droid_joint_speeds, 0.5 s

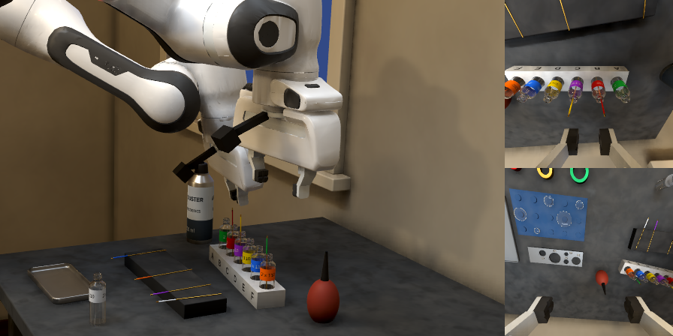R joints 5 0 4 114 0 67 9, 607 -275 1105, 0 0 -100, 0 100 0, 80. L joints 20 37 9 79 -10 54 18, 741 22 997, 19 -5 -98, 24 97 0, 22. Camera -81 -1177 1382, 56 80 -22, 82 -57 4

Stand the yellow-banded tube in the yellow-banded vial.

[0.00, 0.00, 0.00, 0.00, 0.00, 0.00, 0.00, 0.00, 0.06, -0.03, -0.01, 0.07, -0.06, -0.17, 0.09, 0.72]
